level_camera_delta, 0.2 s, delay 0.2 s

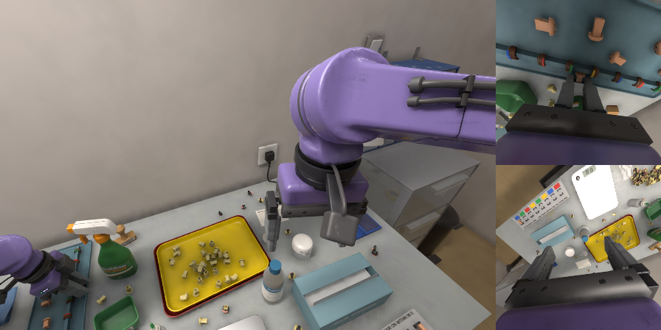R 87 292 211, 0 100 0, -100 0 -7, 94. L -450 643 304, 26 96 13, -47 1 88, 20. Base. Camera 668, 0 60 80, 100 0 0

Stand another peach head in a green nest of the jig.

R500500500 L500500500500500500487 B500500500
